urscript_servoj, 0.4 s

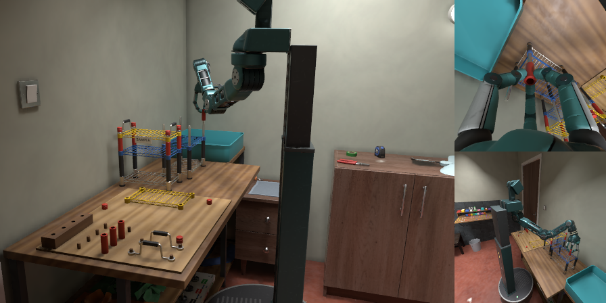R joints 60 60 77 -22 -101 -157, 329 -521 309, -1 0 -100, 7 100 0, 15, tips 0 -16 152, 13 7 152, -15 8 152. Torso joints 661. Base. Camera 17 1510 603, 9 -97 -24, -100 -9 2
servoj([1.0529, 1.0436, 1.3368, -0.3815, -1.7596, -2.7473])
rq_move(229)
set_thumb([0.000, -0.016, 0.152])
set_index([0.013, 0.007, 0.152])
set_middle([-0.015, 0.008, 0.152])
set_torso([0.661])
set_base([0.000, 0.000, 0.0000])

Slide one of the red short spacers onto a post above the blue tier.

servoj([1.0514, 0.9434, 1.3222, -0.3789, -1.6604, -2.7080])
rq_move(254)
set_thumb([0.000, -0.011, 0.150])
set_index([0.006, 0.003, 0.148])
set_middle([-0.009, 0.004, 0.149])
